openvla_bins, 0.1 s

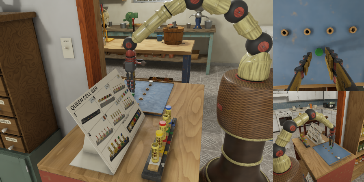R -26 -22 1325, 4 91 41, -30 40 -86, 40. Base. Camera 595, -4 -91 -42

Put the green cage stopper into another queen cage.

128 128 128 128 128 128 77 128 128 128
